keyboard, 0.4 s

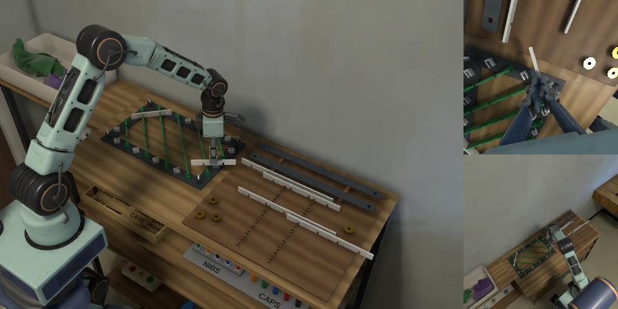R -61 1059 1147, -2 100 -1, 4 -1 -100, 4. Base. Camera 1147, 0 67 74, 100 0 0

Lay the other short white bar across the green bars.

> a51 f8 w26 q8 x4
